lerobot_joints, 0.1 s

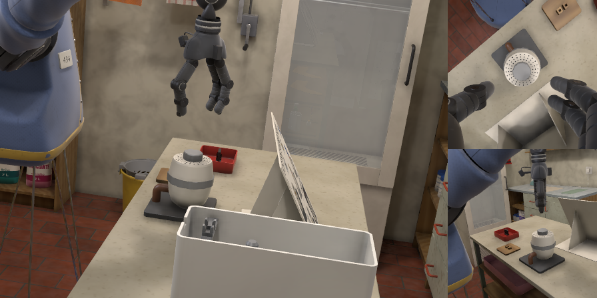R joints 137 41 -111 137 -72 31 138, 509 -167 1052, 0 0 -100, 69 73 -1, 80, tips 0 -53 177, 15 50 178, -15 50 178. Torso joints 573. Camera 623 -1886 1493, -2 95 -30, 99 6 11
{"j1.pos": 136.6, "j2.pos": 40.7, "j3.pos": -111.5, "j4.pos": 136.8, "j5.pos": -72.0, "j6.pos": 31.1, "j7.pos": 137.7, "grip.pos": 53, "thumb_x.pos": 0.0, "thumb_y.pos": -52.6, "thumb_z.pos": 176.8, "index_x.pos": 15.2, "index_y.pos": 50.1, "index_z.pos": 177.9, "middle_x.pos": -15.2, "middle_y.pos": 50.3, "middle_z.pos": 178.1, "t1.pos": 573.0}

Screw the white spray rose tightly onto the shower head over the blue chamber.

{"done": true}
